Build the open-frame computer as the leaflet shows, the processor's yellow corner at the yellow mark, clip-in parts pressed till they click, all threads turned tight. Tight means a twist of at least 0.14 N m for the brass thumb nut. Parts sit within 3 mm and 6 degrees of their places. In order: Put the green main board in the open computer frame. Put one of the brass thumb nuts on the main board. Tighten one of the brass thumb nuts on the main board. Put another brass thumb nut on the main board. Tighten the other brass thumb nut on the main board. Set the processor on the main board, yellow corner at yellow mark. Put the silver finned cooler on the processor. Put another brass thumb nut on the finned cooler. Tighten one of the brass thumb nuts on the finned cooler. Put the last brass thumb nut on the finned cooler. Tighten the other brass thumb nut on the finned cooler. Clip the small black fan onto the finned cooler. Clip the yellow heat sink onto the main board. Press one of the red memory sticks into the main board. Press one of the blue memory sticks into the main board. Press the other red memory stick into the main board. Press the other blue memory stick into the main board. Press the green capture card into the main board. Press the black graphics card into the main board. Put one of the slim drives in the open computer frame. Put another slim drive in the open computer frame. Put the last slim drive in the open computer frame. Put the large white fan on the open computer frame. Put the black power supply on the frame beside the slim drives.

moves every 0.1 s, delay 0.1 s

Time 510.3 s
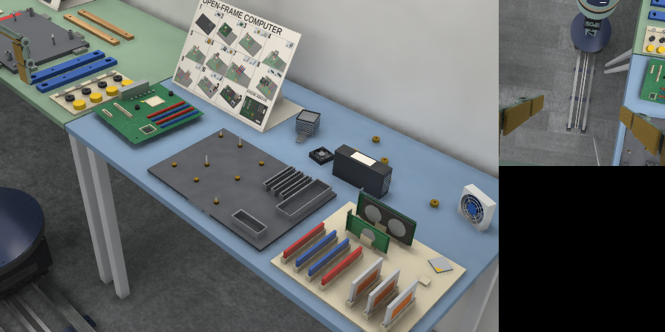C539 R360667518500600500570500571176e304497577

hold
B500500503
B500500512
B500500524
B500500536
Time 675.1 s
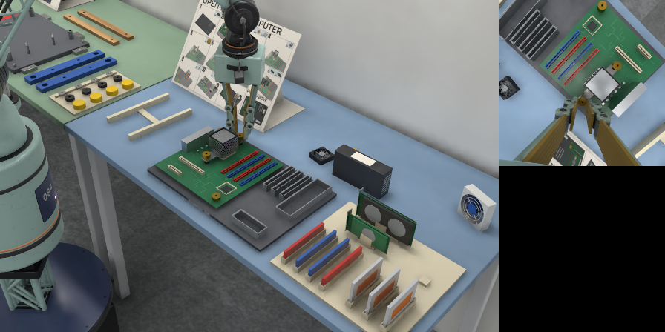C539 R496728579499600500403499524020e430546569

R502499499500542498500
R502499498500543499500
R502499498500544500500
R502499498500544501500
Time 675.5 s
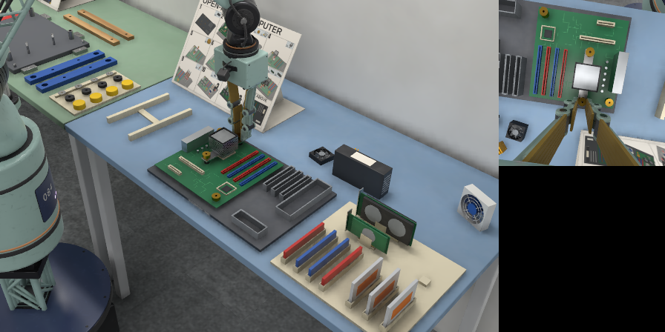C539 R497728579500600500434500575020e430546569

R501500498499544499500
R501500497499542499500
R501500498500528499500
hold
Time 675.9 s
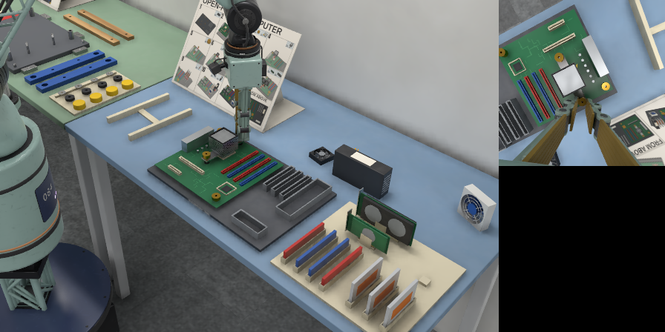C539 R497728578500600500491500600020e431547568

R500500500500502500500
hold
hold
R500500499500504500500
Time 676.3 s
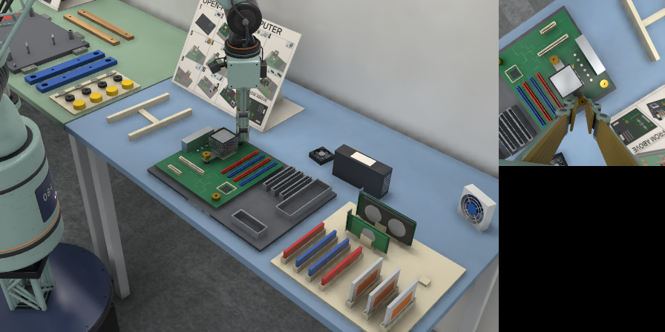C539 R497728578500600500494500600020e431547568

R500500499500509500500
R500500499500512500500
R500500499499513500500
R500500499499513500500
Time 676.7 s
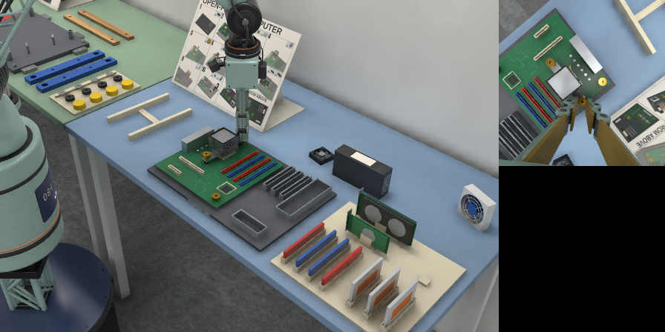C539 R497728578500600500505500600020e431547568

R500500499500512500500
R500500499500508500500
R500500499500504500500
hold
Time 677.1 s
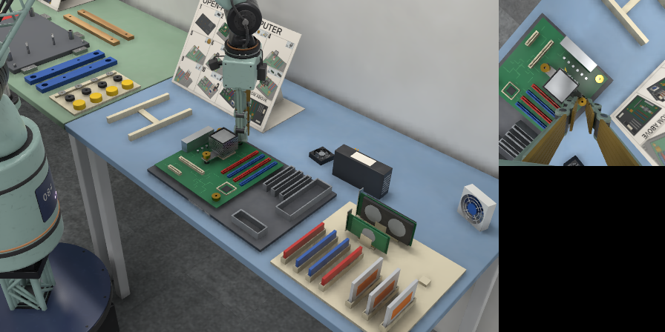C539 R497728577500600500518500598021e431547568

hold
R500500500500501500510
R500500500500501500507
hold
hold
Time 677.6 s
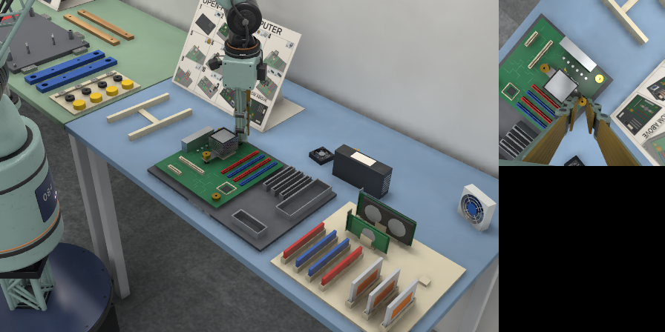C539 R497728577500600500519500598024e431547568

hold
hold
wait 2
R500496500
R500492500
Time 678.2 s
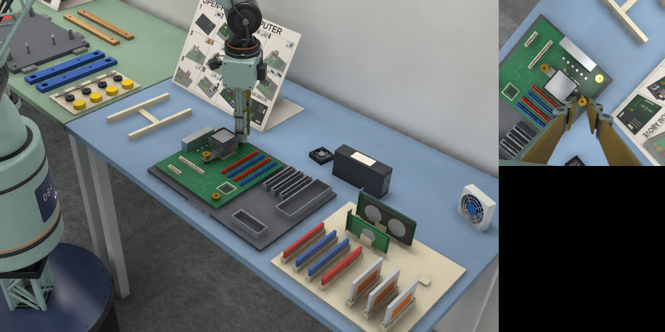C539 R497728577500600500519500598028e431547568

R500485500
R500479500
R500473500
R503471499500501500500
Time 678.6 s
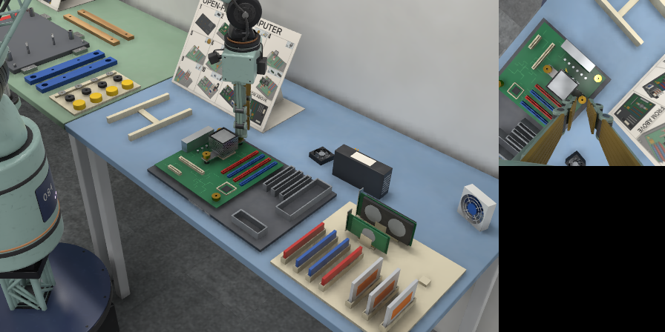C539 R497723577500600500519500598028e427544568

R510476498500504501500
R519484497500507501536
R531497496500511501500
R539508494500516500500
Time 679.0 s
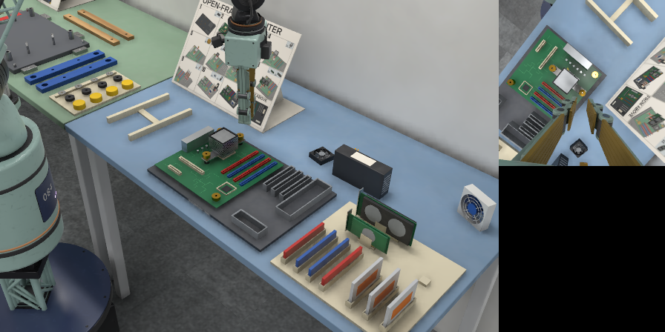C539 R501712577500600500524500597028e422540566

R546515492500519500500
R549518491500519499500
R550520492500519499500
R549520492499519499500
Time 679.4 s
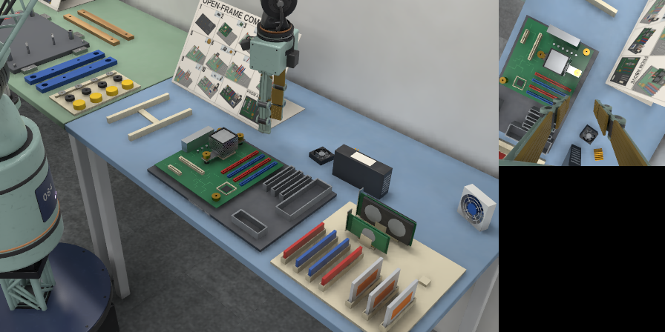C539 R519717574499600500548500588064e436550565

R550520492499520498500
R549520492500520497500
R545518492500518497500
R539516494500515497500
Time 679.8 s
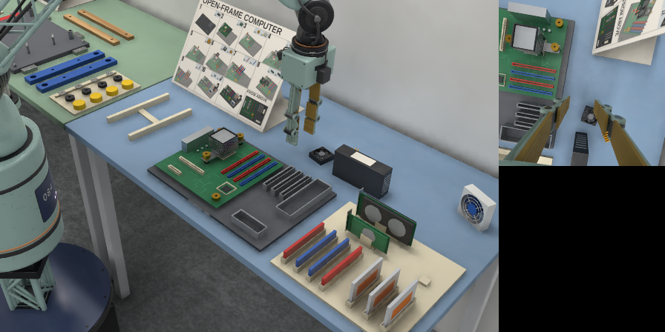C539 R539725571498600500570502571064e451564564

R528512496499510498500
R517508497499506498500
R508503498500503497500
hold
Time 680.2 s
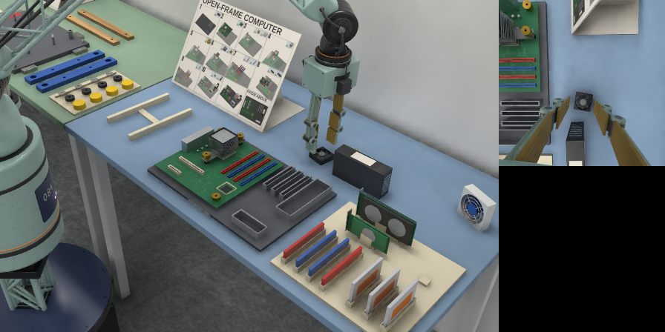C539 R551730569498600500581502559064e460573563

R500500500
hold
hold
hold
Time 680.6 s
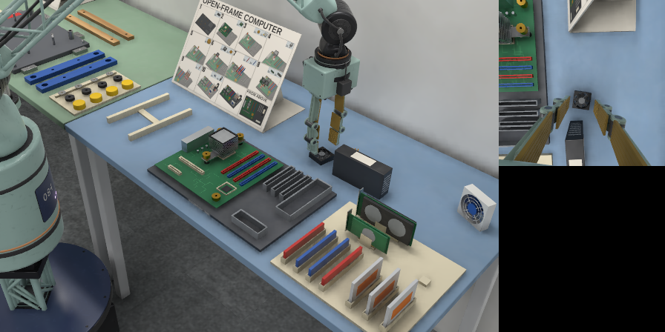C539 R552730569500600500582500558064e459572563

hold
hold
R500503500
R500506500
R500510500
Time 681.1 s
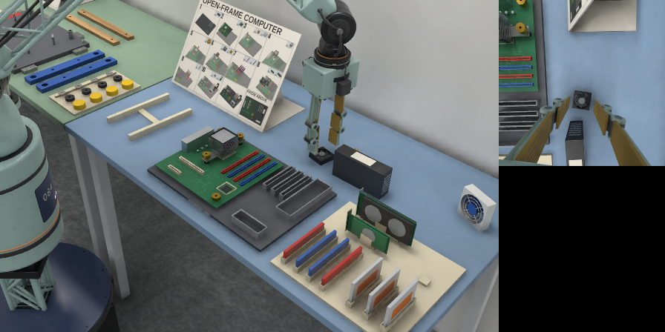C539 R552730569500600500581500558064e459572563

R499513500
R499514500500501500500
R500513500
R500508500
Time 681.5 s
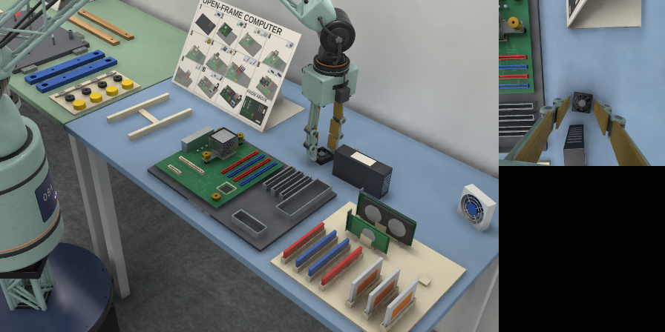C539 R552736569500600500582500557064e461575563

R500504500
hold
R500500500500500500460
R500500500500500500460
R500500500500500500460
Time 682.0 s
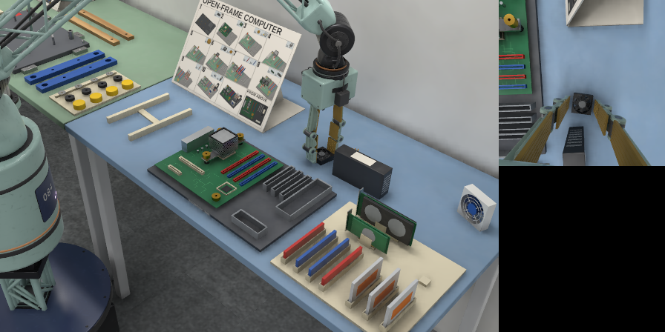C539 R552737569500600500582500557064e462576563

hold
R500500500500500500460
R501500500500500500490
R501500500500500500490
